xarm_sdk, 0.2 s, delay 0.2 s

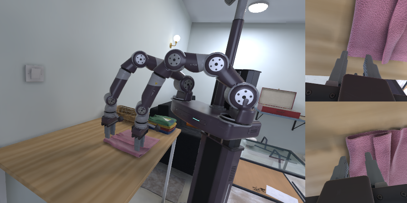R 472 -272 60, -9 -8 -99, -74 -66 12, 36. L 344 -104 61, -9 -8 -99, -75 -65 12, 34. Base. Camera 638 566 463, -44 -88 -19, -90 42 14
right.set_servo_cartesian([471.6, -272.4, 60.0, 173.4, 0.0, -48.5])
right.set_gripper_position(321)
left.set_servo_cartesian([344.2, -103.9, 61.3, 173.1, -0.3, -48.8])
left.set_gripper_position(304)
base.move(0.0, 0.0, 0.0)

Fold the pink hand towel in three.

right.set_servo_cartesian([480.5, -279.5, 26.0, 173.4, 0.0, -48.5])
left.set_servo_cartesian([353.8, -106.9, 27.7, 173.0, -0.2, -48.8])
base.move(0.1, 0.1, 0.0)
